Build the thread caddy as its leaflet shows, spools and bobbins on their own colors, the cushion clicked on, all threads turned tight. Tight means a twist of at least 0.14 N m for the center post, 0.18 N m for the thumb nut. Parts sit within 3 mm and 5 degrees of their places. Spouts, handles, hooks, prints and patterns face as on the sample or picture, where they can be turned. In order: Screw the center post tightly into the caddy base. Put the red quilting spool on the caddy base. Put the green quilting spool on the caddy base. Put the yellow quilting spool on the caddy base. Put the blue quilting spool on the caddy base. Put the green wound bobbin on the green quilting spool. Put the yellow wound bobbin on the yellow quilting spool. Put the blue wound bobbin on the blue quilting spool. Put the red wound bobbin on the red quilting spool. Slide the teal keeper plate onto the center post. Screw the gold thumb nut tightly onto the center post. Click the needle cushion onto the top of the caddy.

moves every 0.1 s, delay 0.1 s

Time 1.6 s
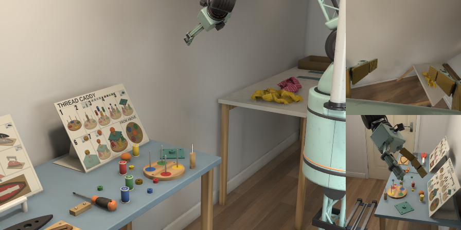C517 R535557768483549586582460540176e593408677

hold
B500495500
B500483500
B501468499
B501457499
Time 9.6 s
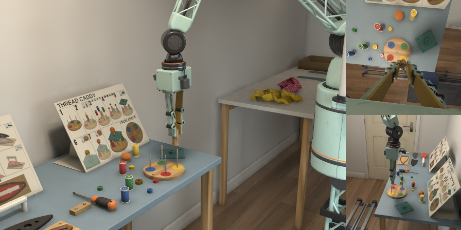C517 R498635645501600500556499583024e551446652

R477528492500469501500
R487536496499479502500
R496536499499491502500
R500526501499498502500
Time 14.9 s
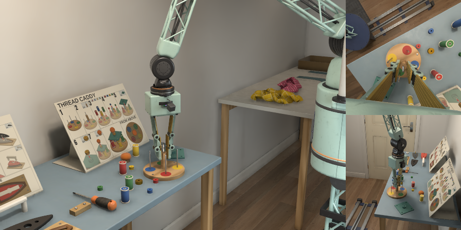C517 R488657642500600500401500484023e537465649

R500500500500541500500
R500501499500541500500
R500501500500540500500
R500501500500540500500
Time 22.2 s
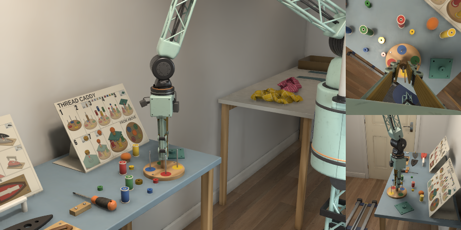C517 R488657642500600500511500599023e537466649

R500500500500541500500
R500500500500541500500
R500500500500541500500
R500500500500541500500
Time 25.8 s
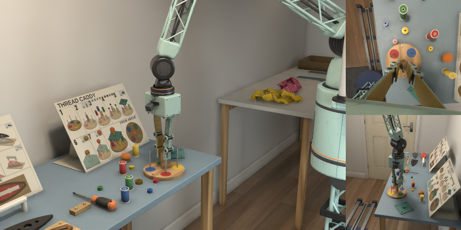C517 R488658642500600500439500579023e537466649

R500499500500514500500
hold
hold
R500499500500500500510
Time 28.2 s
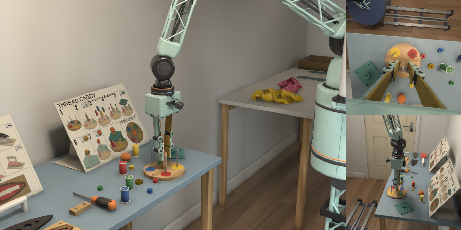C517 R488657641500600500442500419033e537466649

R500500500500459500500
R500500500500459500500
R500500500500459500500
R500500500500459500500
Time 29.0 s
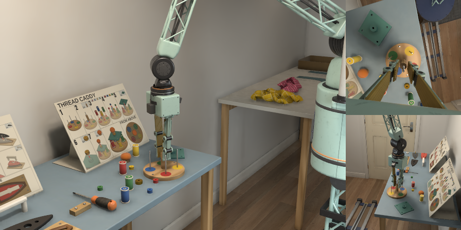C517 R488657642500600500558500418033e537466649

R500500499500460500500
R500500500500459500500
R500500500500459500500
R500500500500459500500
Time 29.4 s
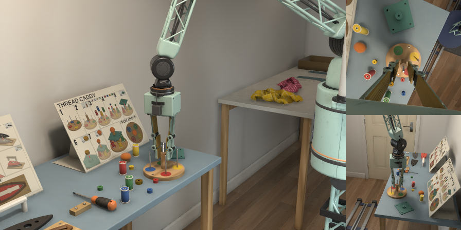C517 R488657642500600500594500467033e537466649

R500500500500459500500
R500500500500459500500
R500500500500459500500
R500500500500460500500
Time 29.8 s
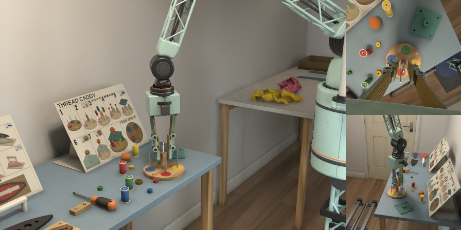C517 R488657642501600500596500529033e537466649

R500500500500460501500
R500500500500459501500
R500500500500459500500
R500500500500459500500
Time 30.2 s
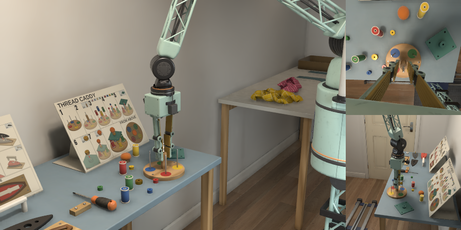C517 R488657642500600500561500579033e537466649

R500500500500460500500
R500500500500471500500
R500500500
hold
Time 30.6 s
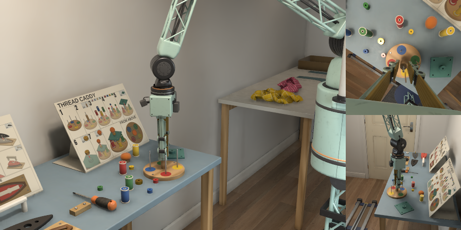C517 R488657642500600500509500600033e537466649

R500500500500500500467
R500500500
hold
hold
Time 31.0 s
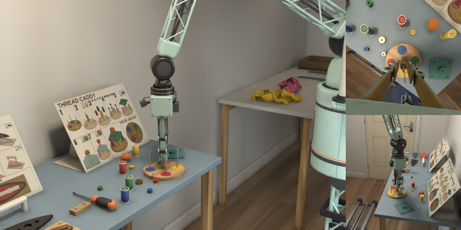C517 R488657642500600500509500600026e537466649

hold
hold
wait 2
R500500500500518500500
R500500500500535500500
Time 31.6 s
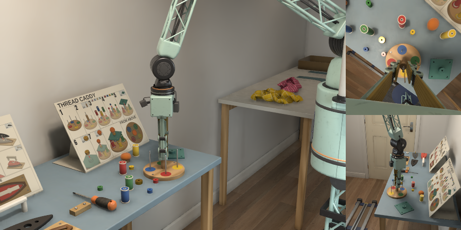C517 R488657642500600500509500600023e537466649

R500500500500541500500
R500500500500541500500
R500500500500541500500
R500500500500541500500
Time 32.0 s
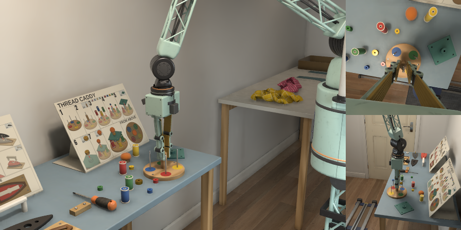C517 R488657642500600500567500574023e537466649

R500500500500541500500
R500500500500541500500
R500500499500541500500
R500500499500541500500
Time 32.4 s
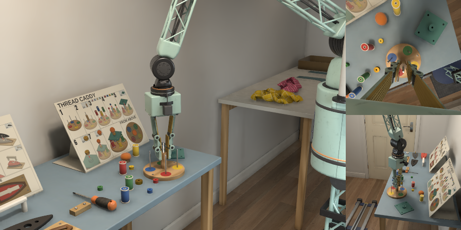C517 R488657642500600500596500529023e537466649

R500500500500541500500
R500500500499541500500
R500500500500541500500
R500500499500541500500
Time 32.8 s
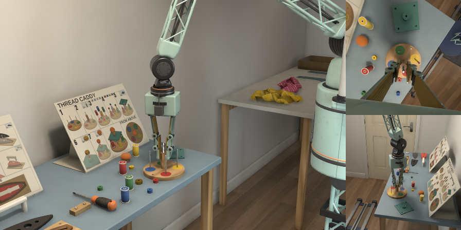C517 R488657642500600500595500467023e537466649

R500500499500541500500
R499500500499541500500
R499500500500541500500
R499500500500541500500
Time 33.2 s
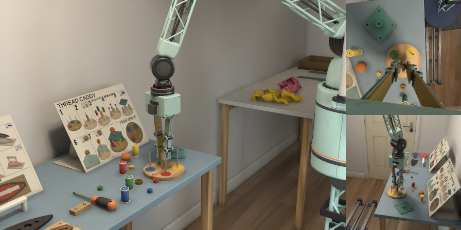C517 R488657642500600500558500418023e537466649

R499500499500541500500
R499500500500541500500
R499500500500541500500
R499500500500541501500
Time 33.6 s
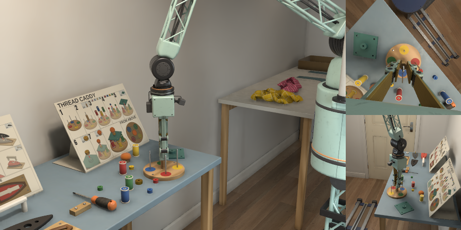C517 R488657642501600500500500400023e537466649

R499500500500540501500
R499500500500541500500
R499500500500541500500
R500500500500541500500
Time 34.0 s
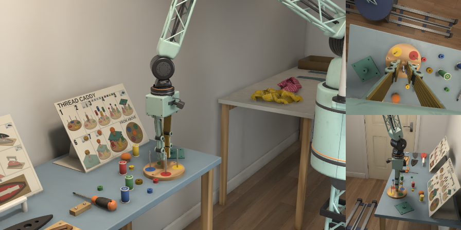C517 R488658642501600500435500424023e537466649

R500500500500541500500
R500500500500541500500
R500500500500541500500
R500501500500541500500
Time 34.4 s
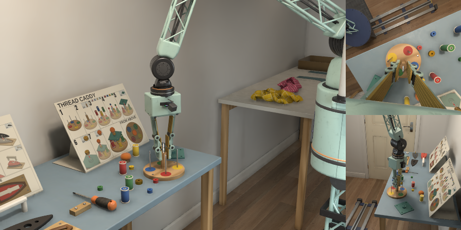C517 R488658642500600500405500468023e537466649

R500501500501541500500
R500501500501541500500
R500501500500541500500
R500501500499541500500
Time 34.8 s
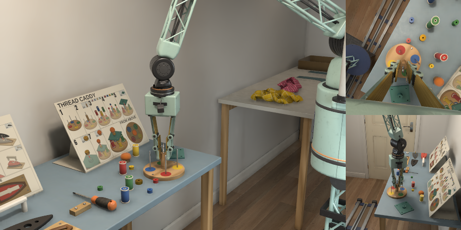C517 R488658641500600501404500529023e537466648

R500501500500541500500
R500501500500541500500
R500501500500541500500
R500501500500530500500
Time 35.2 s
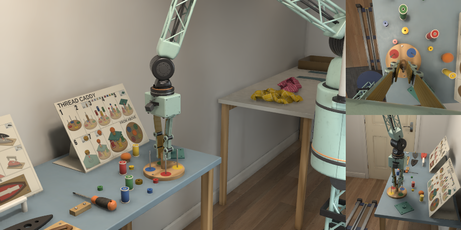C517 R488658642500600500439500579023e537466649

R500501500500513500500
R500501500500503500500
hold
hold
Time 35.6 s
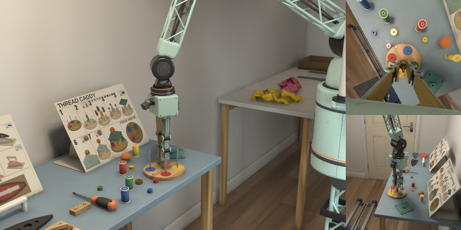C517 R488658642500600500463500593023e537466649

R500501500500500500510
R500501500500500500509
hold
hold
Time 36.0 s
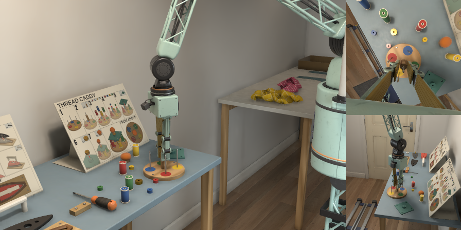C517 R488658641500600500463500593034e537466649

hold
R500499500500489500500
R500499500500472500500
R500500500500461500500
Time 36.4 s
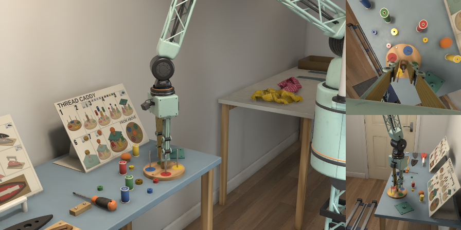C517 R488658642500600500452500588033e537466649

R500501500500459500500
R500500500500459500500
R500500500500459500500
R500500500500459500500
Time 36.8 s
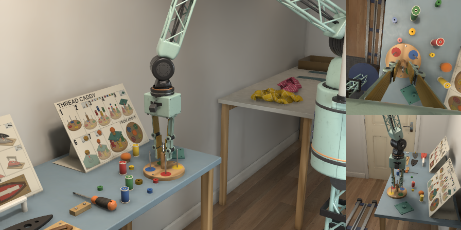C517 R488658642500600500410500544033e537466649

R500500500500459500500
R500500500500459500500
R500500500500459500500
R500500500500459500500
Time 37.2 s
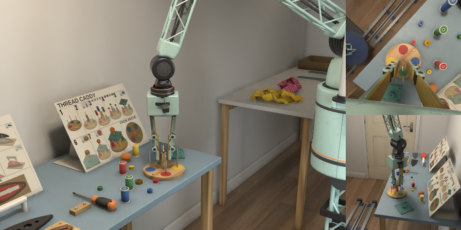C517 R488658642500600500400500491033e537466649

R500500500500459500500
R500500500500459500500
R500500500500459500500
R500500500500459500500
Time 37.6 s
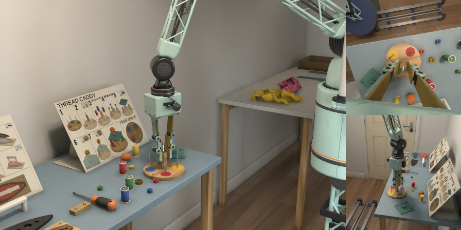C517 R488658642500600500424500435033e537466649

R500500500500459500500
R500500500500459500500
R500500500500459500500
R500500500500459500500
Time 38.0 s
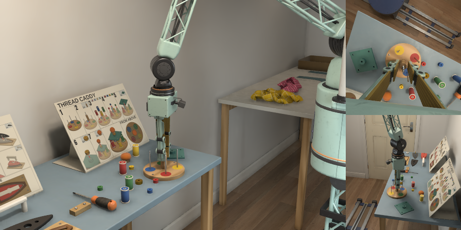C517 R488658642500600500484500401033e537466649

R500500500500459500500
R500500500500459500500
R500500500500459500500
R500500500500459500500
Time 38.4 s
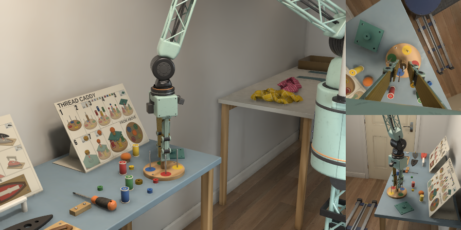C517 R488658642500600500537500407033e537466649

R500500500500459500500
R500500500500459500500
R500500500500459500500
R500500500500459500500
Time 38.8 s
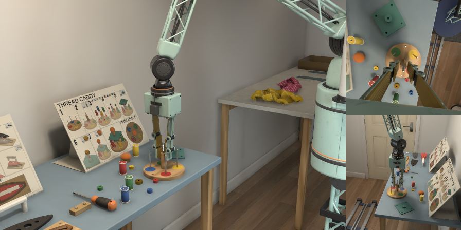C517 R488658642500600500584500446033e537466649

R500500500500459500500
R500500500500459500500
R500500500500459500500
R500500500500459500500
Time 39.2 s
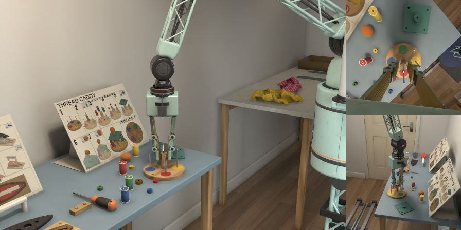C517 R488658642500600500600500506033e537466649

R500500500500459500500
R500500500500459500500
R500500500500459500500
R500500500500459500500
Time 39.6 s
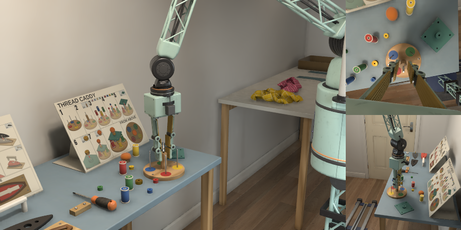C517 R488658642500600500578500563033e537466649

R500500500500459500500
R500500500500459500500
R500500500499464500500
R500500500499480500500
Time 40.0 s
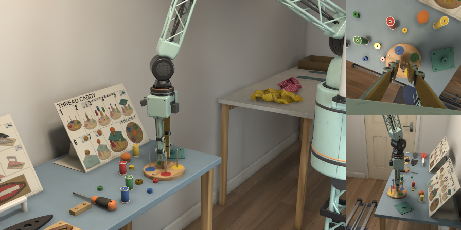C517 R488658641500600500526500597033e537466648

hold
hold
R500500500500500500467
hold
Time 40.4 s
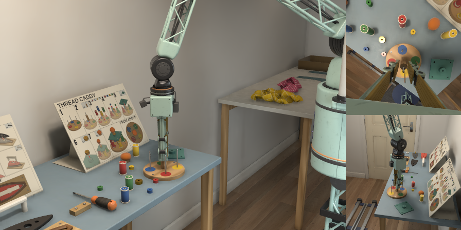C517 R488658641500600499509501600033e536466649

hold
hold
R500500500
hold
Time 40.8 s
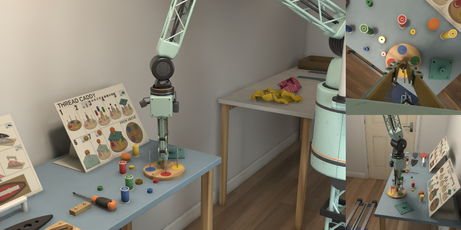C517 R488658642500600500508500600024e537466649

hold
hold
R500500500500518500500
R500500500500535500500
R500500500500541500500
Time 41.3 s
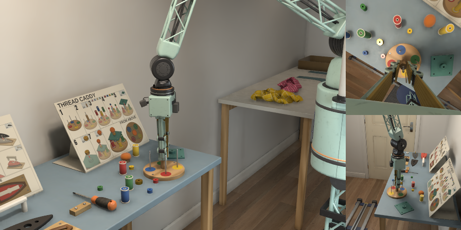C517 R488658642500600500526500596023e537466649

R500500500500541500500
R500500500500541500500
R500500500500541500500
R500500500500541500500
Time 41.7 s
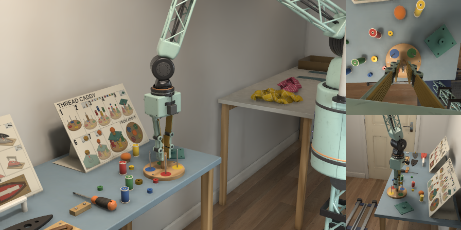C517 R488658642500600500577500563023e537466649

R500500499500541500500
R500500499500541500500
R500500500500542500500
R500500500500542500500
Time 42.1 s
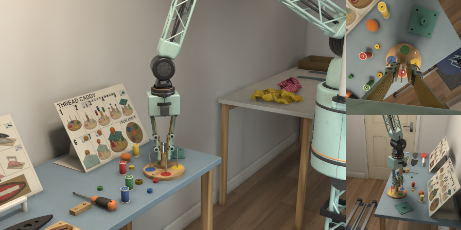C517 R488658642500600500600500506023e537466649

R500500500500541500500
R500500499500541500500
R499500500499541500500
R500500500499541500500
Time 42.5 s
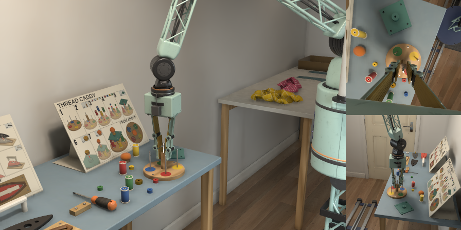C517 R488658642500600500584500446023e537466648

R500500500500541500500
R499500500500542500500
R499500500500542500500
R499500500499541500500
